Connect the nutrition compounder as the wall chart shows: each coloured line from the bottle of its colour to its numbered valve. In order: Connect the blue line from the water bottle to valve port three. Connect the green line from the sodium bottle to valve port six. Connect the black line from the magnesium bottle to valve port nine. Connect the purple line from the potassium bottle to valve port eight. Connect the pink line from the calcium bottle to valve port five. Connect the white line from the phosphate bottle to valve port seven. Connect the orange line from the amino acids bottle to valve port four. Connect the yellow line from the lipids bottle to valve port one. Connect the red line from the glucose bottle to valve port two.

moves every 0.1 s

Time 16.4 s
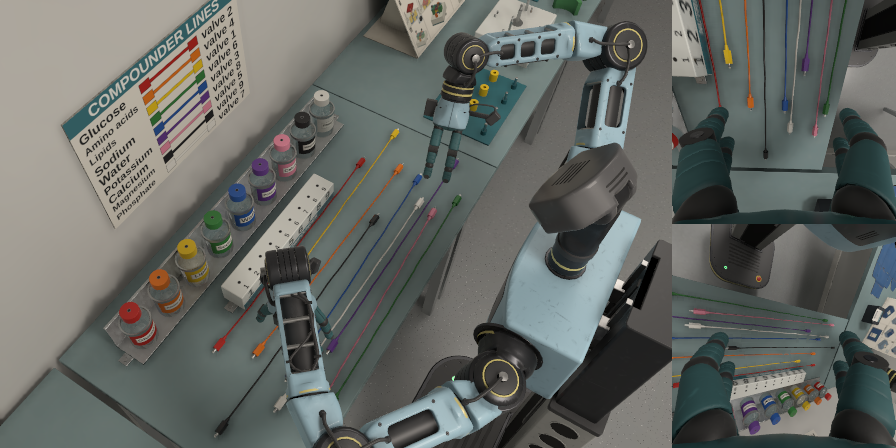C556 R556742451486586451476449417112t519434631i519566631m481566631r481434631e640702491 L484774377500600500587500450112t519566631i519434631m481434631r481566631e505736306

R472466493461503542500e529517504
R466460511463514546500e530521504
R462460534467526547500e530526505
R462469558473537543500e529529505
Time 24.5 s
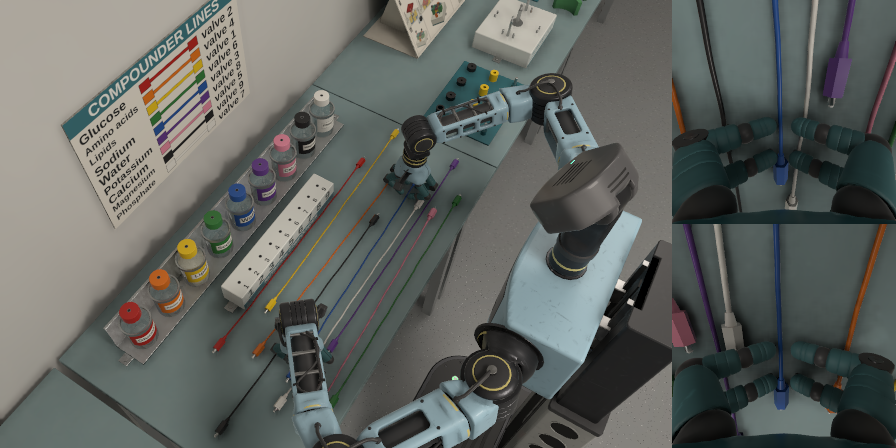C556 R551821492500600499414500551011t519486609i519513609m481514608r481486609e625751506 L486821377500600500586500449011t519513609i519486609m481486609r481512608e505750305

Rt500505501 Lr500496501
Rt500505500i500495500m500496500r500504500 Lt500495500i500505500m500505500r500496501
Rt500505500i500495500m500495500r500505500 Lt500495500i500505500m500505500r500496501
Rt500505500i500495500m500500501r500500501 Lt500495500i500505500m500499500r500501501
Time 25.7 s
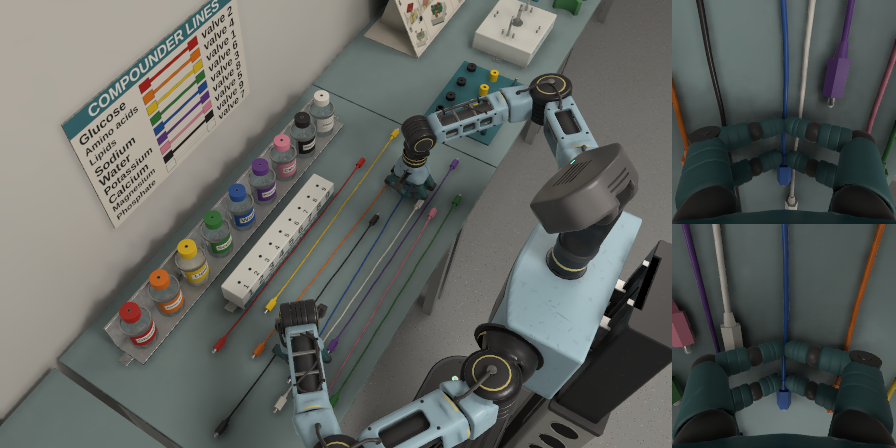C556 R551821492500600500414500551000t519494609i519508609m481509609r481491609e625751506 L486821377500600501586500449000t519506609i519493609m481491609r481509607e505750305

R500497499 L501497500
R500493499 L501493500
R500488498m500496498r500504498 L502488501r500498499
R501484498t500502499i500497498m500497498r500503498 L502484501t500497499i500504498m500502499r500499500
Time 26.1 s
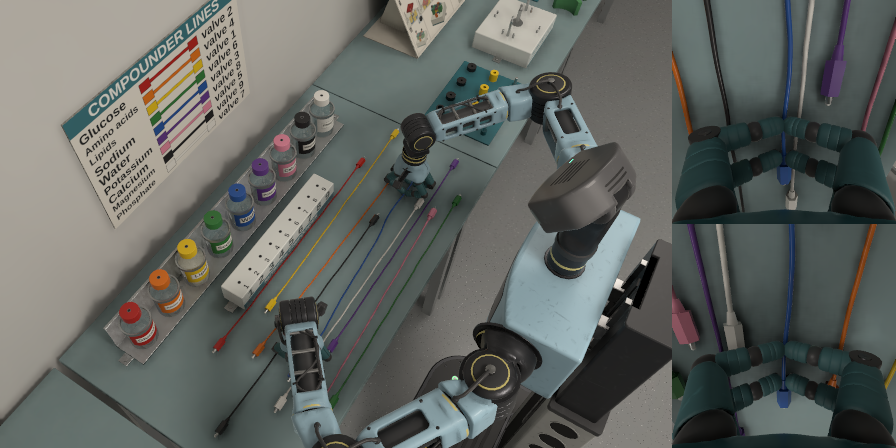C556 R550819492500600500414500551000t519494609i519508609m481509609r481491609e625751506 L486819377500600500586500449000t519506610i519493610m481491609r481509608e505750304

R501482498 L502482501
R500485498 L501485500
Lt500497498
Lr500498499
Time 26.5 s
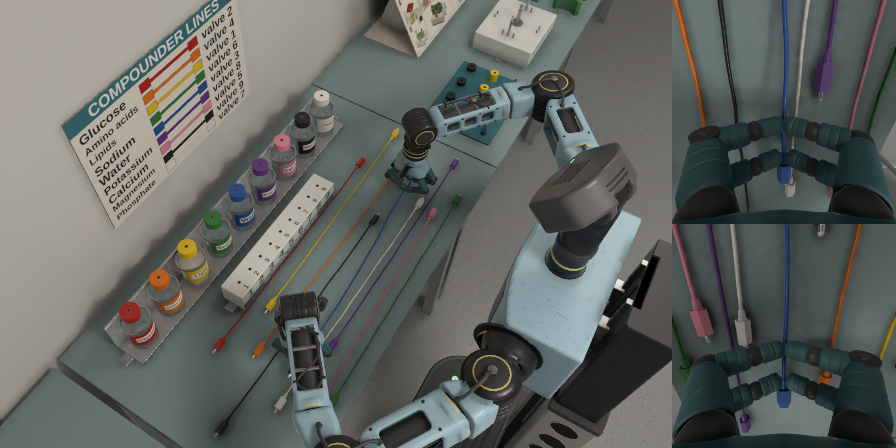C556 R550814491500600500414500551000t519494609i519508609m481509609r481490609e625749506 L487814378500600500586500449000t519506610i519493610m481491609r481510608e506748304

L501499500
hold
hold
R502494499t500503498i500495497m500495497r500505497 L501494499t500496497i500506496m500504498r500497498
R503487498 L502487499r500496498
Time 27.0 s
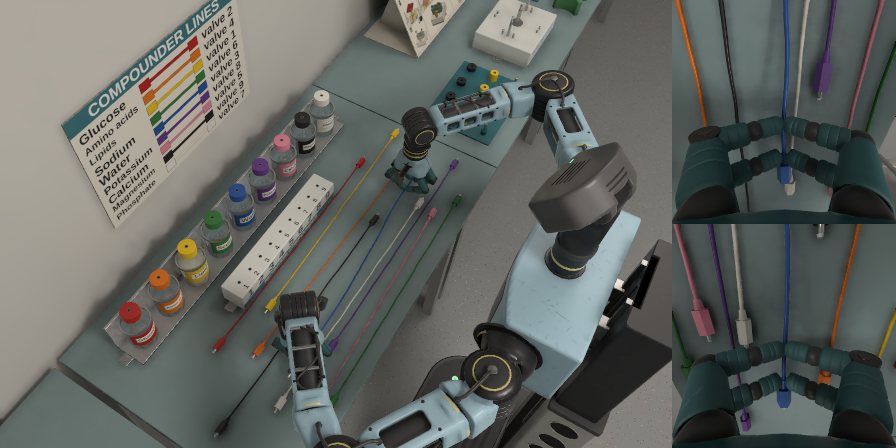C556 R550813491500600500414500551000t519494609i519508609m481509609r481490609e625749506 L487813378500600500586500449000t519506610i519493610m481491609r481509608e506748304

R501478497499503504500e508491501 L499479500504497501500
R497472496497506509500 L495473503509494502500
R492469496495509513500 L490470506514490504500m500504497
R488470496494510515500 L487469508517488504500
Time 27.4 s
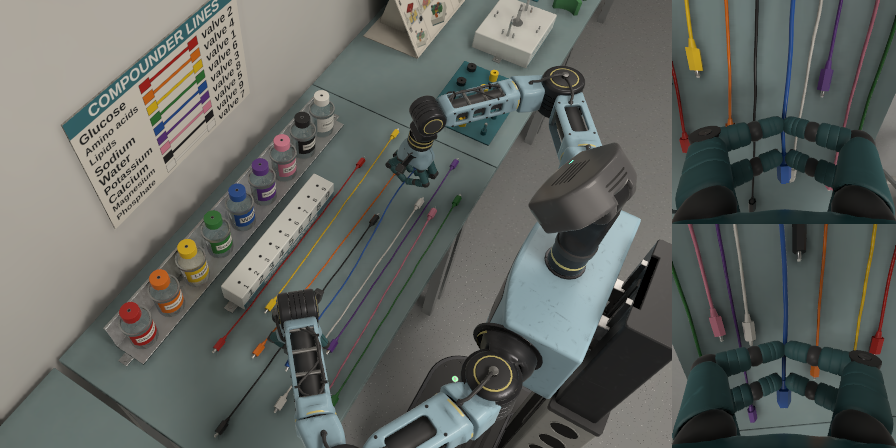C556 R548804490489599496418493557000t519494609i519508609m481509609r481491609e629746506 L484804379497599512590508457000t519506610i519493610m481491609r481509608e507746300

R485472496494511516500t500504497i500494496m500494496r500506496 L485471510518487505500
R482474496494511517500i500493496r500507496 L483474512518487505500i500506495
R480475496493512517500t500505496i500492495m500493495r500508495 L483476513518487505500
R479476495493512517500i500491494m500492494r500508494 L484476514519487505500t500495497i500507495m500505497r500495497
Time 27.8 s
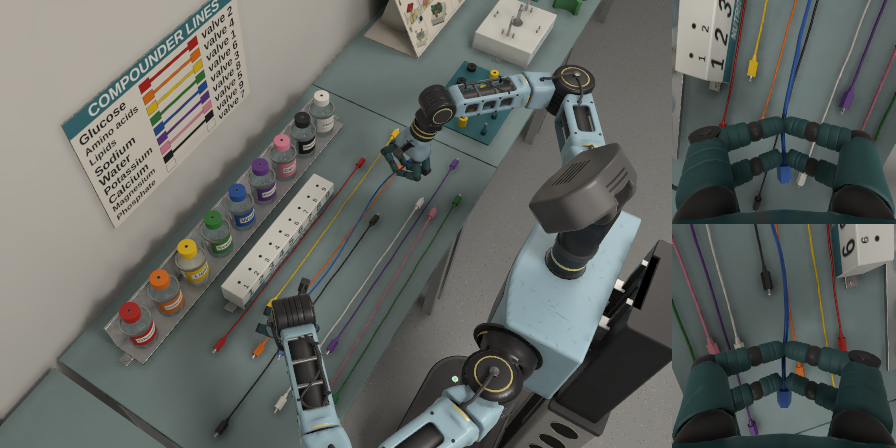C556 R542796489471595492428484567000t519494609i519507609m481509609r481491609e634745506 L479796384489595529594519472000t519506610i519493610m481491609r481509608e511745296

R477476494493512517500t500506495i500491493m500491493r500509493 L484476515519487505500t500495496i500508494m500506496r500494496
R476476493494511518500i500490493m500490493 L485476517519487505500t500494495i500509493m500507495
R474475492494511518500 L485477518519487505500i500510492m500508494r500493495
R473476491494511518500r500509493 L486477519519487505500t500493494i500511491m500509493r500492494
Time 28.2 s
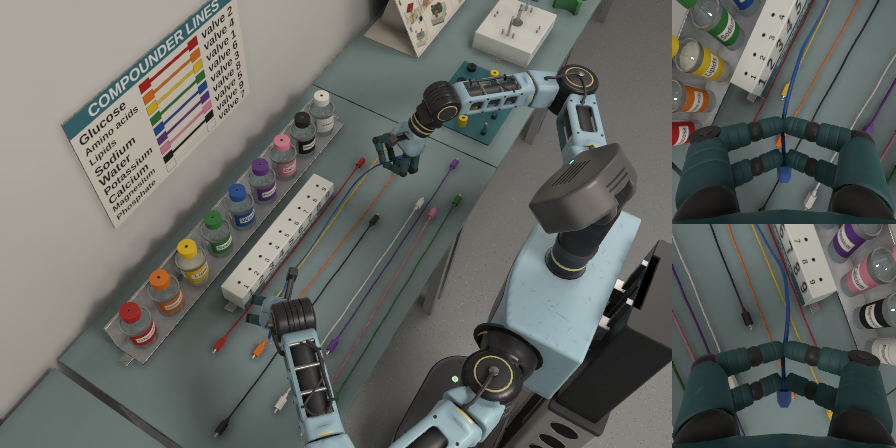C556 R532786486449585491444475579000t519494609i519507609m481508609r481491609e635745506 L472786391476584549595530496000t519506610i519493610m481492608r481509608e513745293

R472475490494511517500i500491493 L486476519519487505500
R471475490494511517500 L487476520519487505500t500494496i500509494m500506496r500494496
R470474489494512518500 L489476521519488505500t500496497i500506496m500503498r500497498
R469474489494512518500e488498501 L490476522518488505500
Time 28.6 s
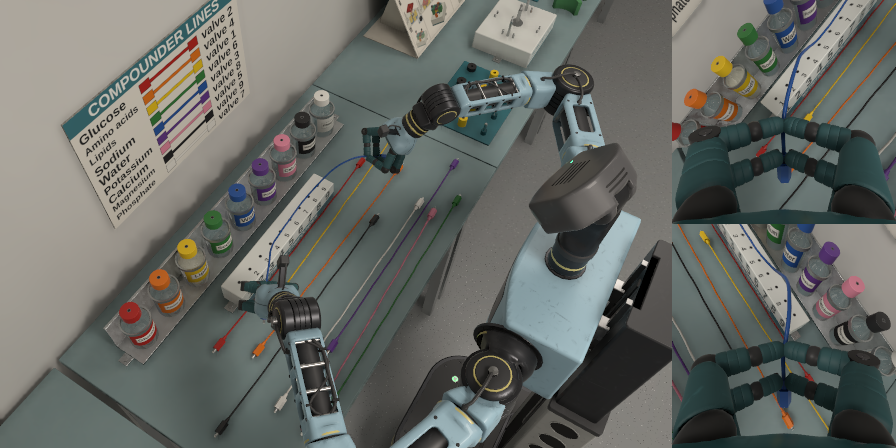C556 R521777483432573494462472588000t519494609i519507609m481508609r481491609e633745506 L467777398463570561593533517000t519506610i519493610m481492609r481509608e513745293

R468474488494511518500 L491476522518487505500
R468474487494511518500 L491477522519487505500r500497498e494499507
R467474486494511518500 L493477522519487506500e495499508
R466474485494512518500 L494477522519487506500
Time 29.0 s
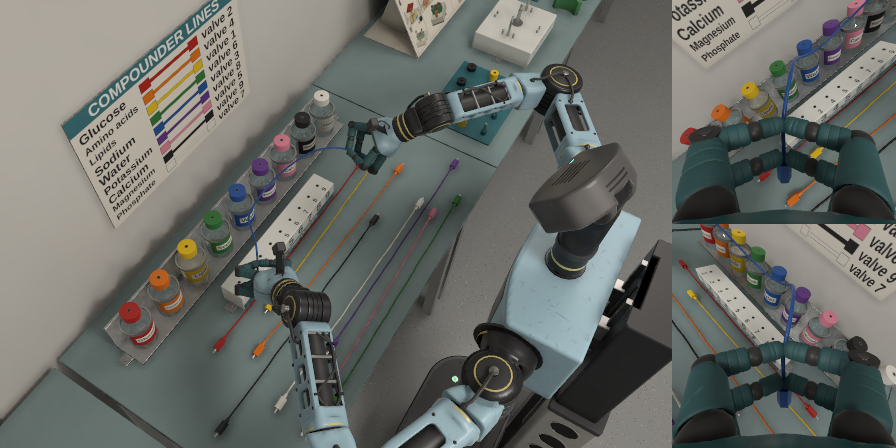C556 R509767479418557499480473594000t519494609i519507609m481508609r481491609e626745506 L463769406449554568586533539000t519506610i519493610m481491609r481509608e511745295

R466474485494512518500 L496477522519487505500
R465474485494512518500 L497478523519487505500
R465475484494512518500 L499479523519487505500
R464475483494512518500 L500481523519487505500
